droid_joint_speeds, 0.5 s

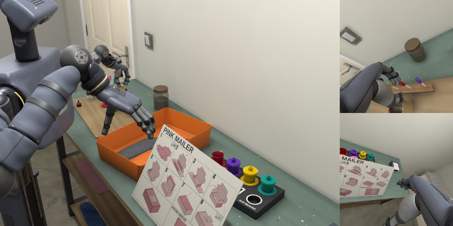R joints 89 54 -50 122 -99 100 -132, 459 -200 1321, 0 0 -100, 97 26 0, 96, tips 15 -12 123, 21 106 124, 4 106 125, -13 107 122, -28 104 102. L joints -44 23 89 108 48 -81 7, 57 710 1059, 0 0 -100, -41 -91 -1, 27, tips 15 -26 125, 24 -68 126, 6 -68 125, -10 -40 66, -21 -39 59. Torso joints 832. Base. Camera 792 -974 1783, -24 86 -44, 96 26 -2

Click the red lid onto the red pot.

[0.00, 0.00, 0.00, 0.00, 0.00, 0.00, 0.00, 0.00, 0.000, 0.000, 0.000, 0.000, 0.000, 0.000, 0.000, 0.000, 0.000, 0.000, 0.000, 0.000, 0.000, 0.000, 0.000, -0.06, -0.06, 0.20, -0.55, 0.07, 0.27, -0.35, 0.71, 0.000, 0.000, 0.000, 0.000, 0.000, 0.000, 0.000, 0.000, 0.000, 0.000, 0.000, 0.000, 0.000, 0.000, 0.000, 0.000, 0.000, 0.000, 0.000]
